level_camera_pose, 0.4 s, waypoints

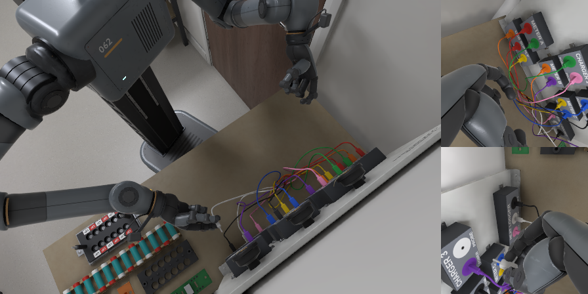R -70 683 38, 100 -6 -7, 5 98 -20, 6, tips 16 32 123, 24 56 124, 6 54 124, -13 42 56. L 142 620 343, -45 30 -84, -64 -76 7, 28, tips 17 -16 108, 27 -77 109, 6 -44 75, -13 -41 67. Base. Camera 911, -7 94 33, 100 8 0
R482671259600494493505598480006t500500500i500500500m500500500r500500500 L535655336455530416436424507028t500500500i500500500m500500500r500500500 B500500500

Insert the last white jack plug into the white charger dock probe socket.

R486669252600492496507599487000t504527490i499486493m500486492 L537655337456530416436424507028m500500501r500500499
